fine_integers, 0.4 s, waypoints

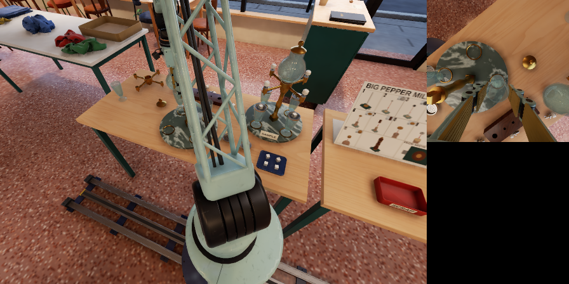R 485 -527 166, 2 1 -100, 70 -72 1, 56. Base. Camera 9 140 727, 24 -58 -78, -93 -38 0
48486,-52672,16599,-29082,-11820,-300,5633,0,0,0

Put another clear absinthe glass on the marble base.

48022,-53030,15923,-29096,-11844,-44,5079,1,-3,0
